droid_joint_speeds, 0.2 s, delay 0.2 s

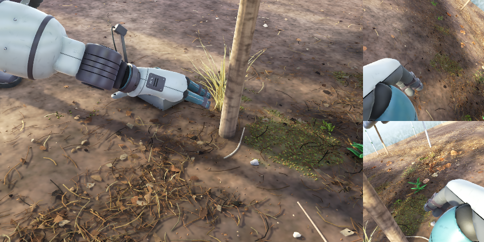R joints 42 51 -12 88 106 -28 -3, 751 -413 240, 19 75 -64, 97 -23 1, 119, tips 21 -14 152, 30 130 154, 6 130 154. L joints 41 8 10 119 27 -62 70, 761 237 359, 48 -73 -48, -67 -66 34, 119, tips 21 13 152, 30 -130 154, 6 -130 154. Torso joints 12. Camera 846 -1269 746, -8 82 -57, 99 14 7

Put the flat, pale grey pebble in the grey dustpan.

[0.66, -0.21, -0.44, -0.51, -0.49, -0.34, -0.16, 0.00, 0.000, 0.000, 0.000, 0.000, 0.000, 0.000, 0.000, 0.000, 0.000, 0.00, 0.00, 0.00, 0.00, 0.00, 0.00, 0.00, 0.00, 0.000, 0.000, 0.000, 0.000, 0.000, 0.000, 0.000, 0.000, 0.000, 0.000]
